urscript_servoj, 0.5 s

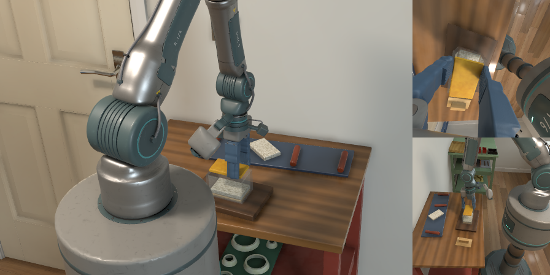R joints 28 40 131 -4 17 -95, 344 -176 111, -13 5 -99, -93 33 14, 54. Torso joints 362. Camera -1108 -351 1165, 83 14 -54, 12 -99 -7
servoj([0.4960, 0.7029, 2.2813, -0.0754, 0.2948, -1.6529])
rq_move(101)
set_torso([0.362])

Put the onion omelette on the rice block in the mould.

servoj([0.4920, 0.7191, 2.2744, -0.0805, 0.2864, -1.6421])
rq_move(103)
